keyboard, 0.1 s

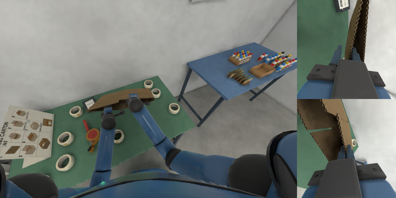R -116 625 483, -23 65 73, -5 -75 66, 7. L -289 688 429, -33 55 77, -4 -82 57, 32. Base. Camera 978, 0 80 61, 100 0 0

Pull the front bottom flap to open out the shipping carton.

R> x7 L> a1 f1
